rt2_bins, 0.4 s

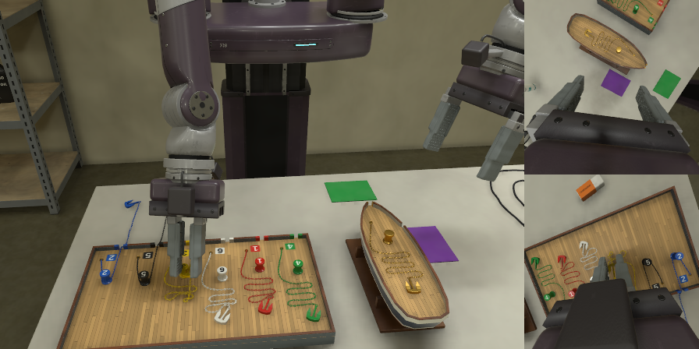R 586 -138 59, 49 -5 -87, -12 -99 -1, 18. L 501 256 181, 18 -33 -93, -92 -38 -5, 94. Camera 1048 -43 493, -85 2 -52, 3 100 0

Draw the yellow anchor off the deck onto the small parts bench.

0 58 123 120 128 133 141 223 128 128 128 128 128 128 0
